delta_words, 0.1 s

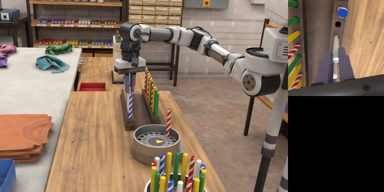R -38 423 1122, 0 100 1, -89 1 -46, 10. Base. Camera 555, 2 37 93, 100 -4 0

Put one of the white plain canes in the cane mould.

R up 9 close 10 B500500500
